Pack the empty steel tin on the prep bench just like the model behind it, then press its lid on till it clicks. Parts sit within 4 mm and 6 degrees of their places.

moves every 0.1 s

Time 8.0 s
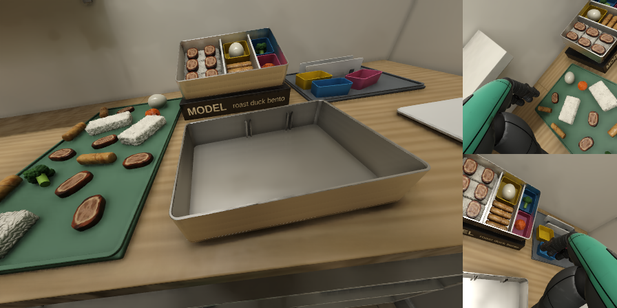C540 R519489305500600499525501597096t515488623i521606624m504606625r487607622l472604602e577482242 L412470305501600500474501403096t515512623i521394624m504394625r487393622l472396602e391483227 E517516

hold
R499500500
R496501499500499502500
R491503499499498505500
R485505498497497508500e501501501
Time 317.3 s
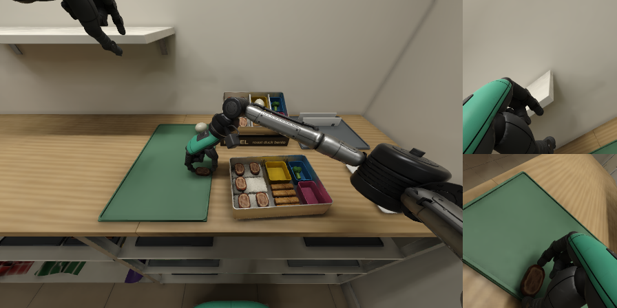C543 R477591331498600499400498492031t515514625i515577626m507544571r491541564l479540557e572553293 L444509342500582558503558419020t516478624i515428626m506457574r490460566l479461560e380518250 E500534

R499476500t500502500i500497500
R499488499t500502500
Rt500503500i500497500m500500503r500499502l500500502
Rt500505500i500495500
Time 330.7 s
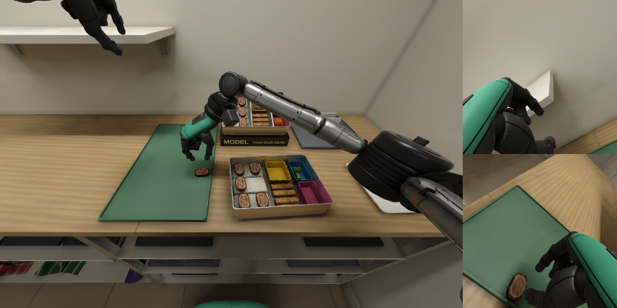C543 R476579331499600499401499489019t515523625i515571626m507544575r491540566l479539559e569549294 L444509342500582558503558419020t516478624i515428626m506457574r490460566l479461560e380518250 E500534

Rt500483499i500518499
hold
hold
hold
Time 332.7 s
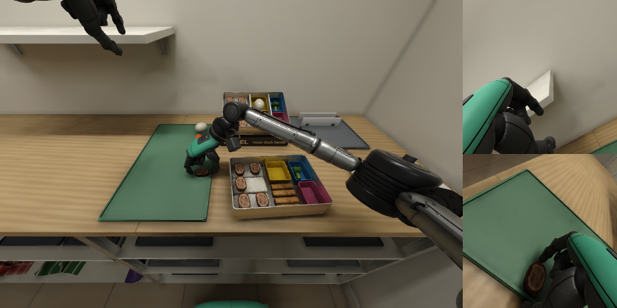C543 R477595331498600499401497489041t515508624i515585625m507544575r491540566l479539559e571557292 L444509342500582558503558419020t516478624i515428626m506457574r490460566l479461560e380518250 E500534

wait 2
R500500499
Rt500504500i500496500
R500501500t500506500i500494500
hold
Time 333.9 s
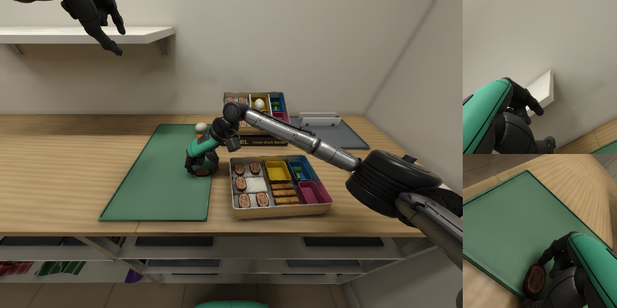C542 R477595331497600499401497489035t515511624i515579625m507544575r491540566l479539559e571557292 L444509342500582558503558419020t516478624i515428626m506457574r490460566l479461560e380518250 E500534

hold
Ri500495500
hold
Rt500503500i500498500m500500499r499500499
Ri501498500m500500498r499501498l500501499
Rl500501498
Rm500500498r500500498
Ri500497500
Rr500500499
hold
R501500500
R501495500
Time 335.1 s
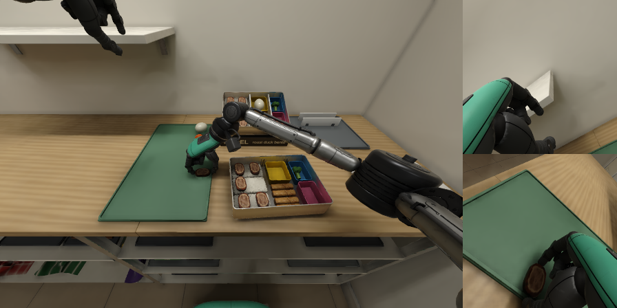C542 R477595331497600499401497489034t515513624i515579625m507544572r490540564l478540557e571557292 L444509342500582558503558419020t516478624i515428626m506457574r490460566l479461560e380518250 E500534

R500488500500500499500e501490503
R500479500
R500473500500500499500t500502501i500497500
R500476499500500499500i500498500
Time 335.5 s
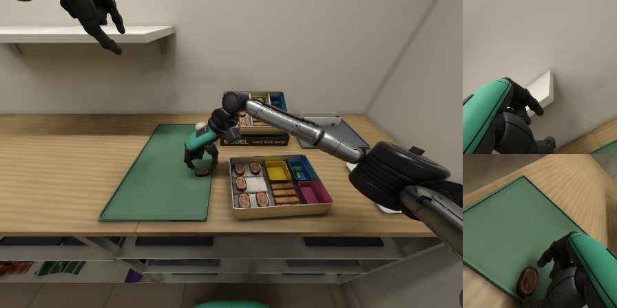C543 R477587331498600499401498489031t515514624i515576625m507544572r490540564l478540557e571552293 L444509342500582558503558419020t516478624i515428626m506457574r490460566l479461560e380518249 E500534

R499487499t500503500i500498500
Rt500503500i500497500m500500503r500500503l501499502
Rt500505500i500495500
Rt500505500i500495500r500500502
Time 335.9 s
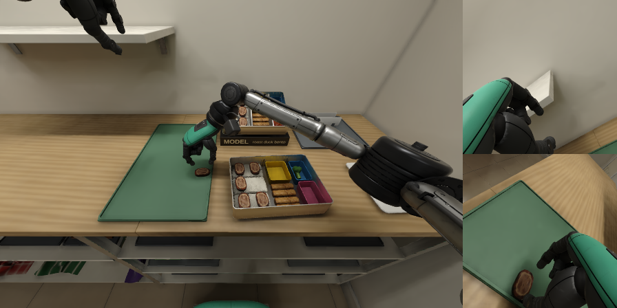C543 R477584331499600499401499489025t515518625i515572625m507544574r490540566l479539559e571551294 L444509342500582558503558419020t516478624i515428626m506457574r490460566l479461560e380518250 E500534

Rt500505500i500494500
Rt500505500i500494500
Rt500505500i500494500
Rt500505500i501494500
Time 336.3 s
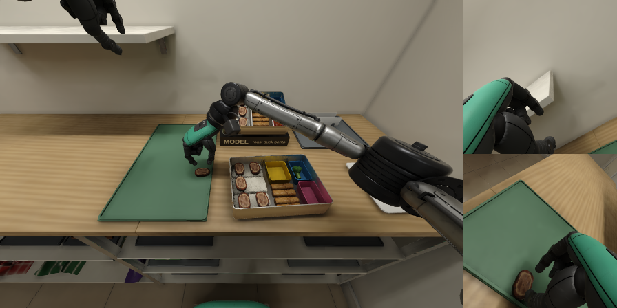C543 R477584331499600499401499489016t515524625i515565626m507544575r490540566l479539559e571551294 L444509342500582558503558419020t516478624i515428626m506457574r490460566l479461560e380518250 E500534

R500499500t500505500i501494500
R500495500t500505500i501494500
R500491500t499505500i500494500
R500488499t499505500i500494500
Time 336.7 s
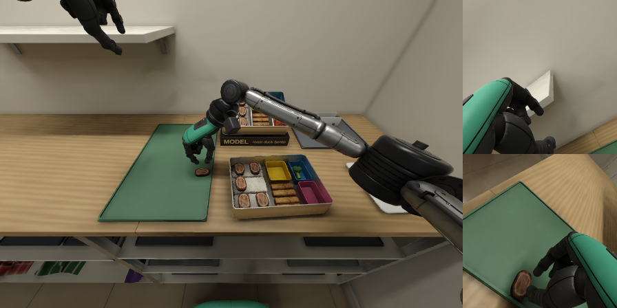C543 R477583331499600499401499489006t515530625i516558626m507544575r490540566l479539559e570550294 L444509342500582558503558419020t516478624i515428626m506457574r490460566l479461560e380518250 E500534

R500487499t500499500i499506500
R498491501t500492500i499513500
R497497502500499500500t500486500i499519500
Rt500483500i500519500
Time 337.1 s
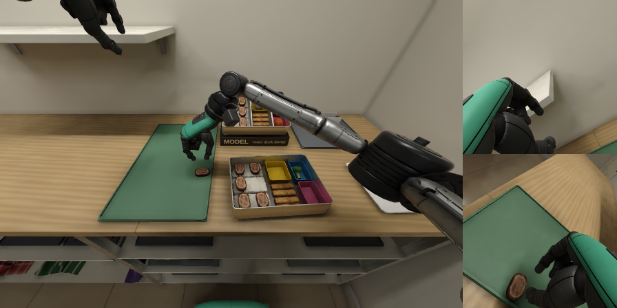C543 R476579331499600499401499489016t515525625i515568626m507544575r490540566l479539559e569549294 L444509342500582558503558419020t516478624i515428626m506457574r490460566l479461560e380518250 E500534

Rt500484500i500517500
hold
hold
hold
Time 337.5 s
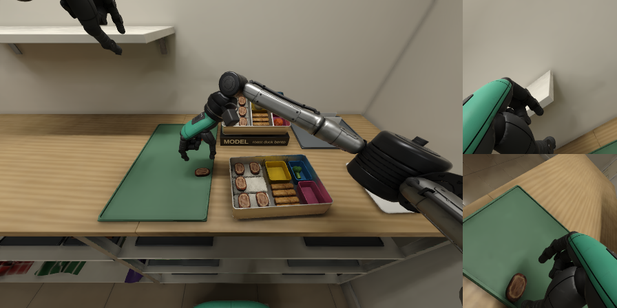C543 R476579331499600499401499488040t515509625i515585626m507544575r490540566l479539559e569549294 L444509342500582558503558419020t516478624i515428626m506457574r490460566l479461560e380518250 E500534

hold
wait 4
R502505499
R504512499500501501500
R504519499
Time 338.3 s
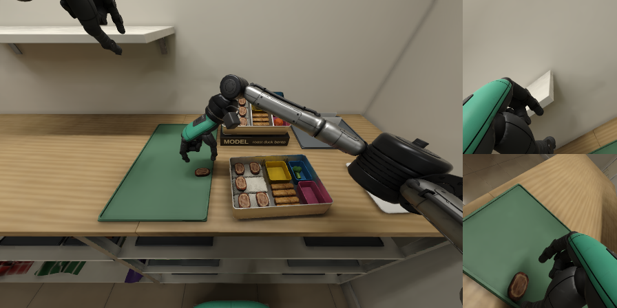C543 R477582331499600499401498489041t515509625i515585626m507544575r490540566l479539559e570550294 L444509342500582558503558419020t516478624i515428626m506457574r490460566l479461560e380518250 E500534

R502523500
R501524500
R500524500
R500519500
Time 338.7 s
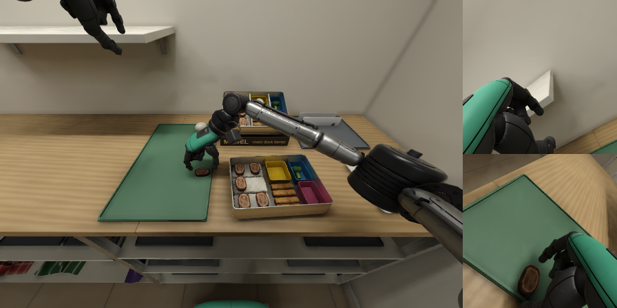C543 R477591331498600499401498489041t515509625i515585626m507544575r490540566l479539559e571555292 L444509342500582558503558419020t516478624i515428626m506457574r490460566l479461560e380518249 E500534

R500513499
R500506499
hold
R500500500
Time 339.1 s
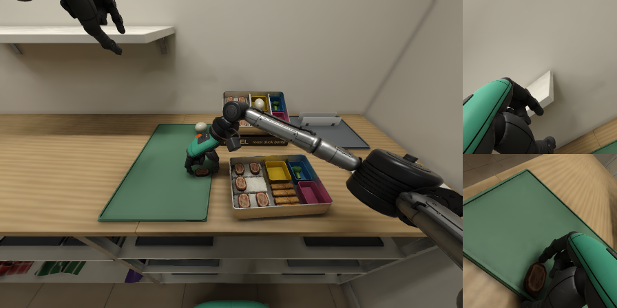C543 R477595331498600499401498489041t515509625i515585625m507544575r490540566l479539559e571557292 L444509342500582558503558419020t516478624i515428626m506457574r490460566l479461560e380518250 E500534

Ri500501499
Rt500501499i500500499
Rt500503500i500496500
Rt500504500i500494500
Rt500505500
Ri500495500
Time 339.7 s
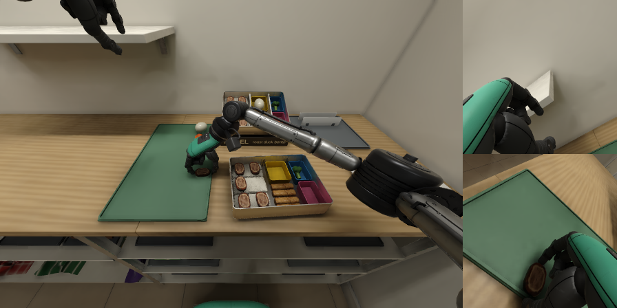C543 R477595331498600499401498489034t515514624i515580625m507544575r490540566l479539559e571557292 L444509342500582558503558419020t516478624i515428626m506457574r490460566l479461560e380518250 E500534

Rt500503500i500495500
Rt500503500i500495500
Rt500501500i500498500m500500499
Rm500499498r500500499l500501499
Rr500500498
Rm500500498l500500498
Rr500500498l500500499
hold
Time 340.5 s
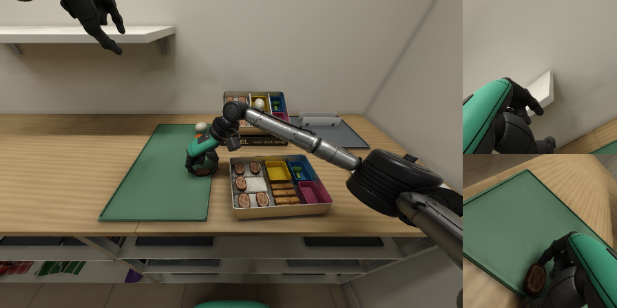C543 R477595331498600499401498489033t515514624i515579625m507544572r490540564l479539558e571557292 L444509342500582558503558419020t516478624i515428626m506457574r490460566l479461560e380518250 E500534

Rm500500499
R500494500
R500488500e500491503
R500479500500500499500t500502500i500497500
R500473500
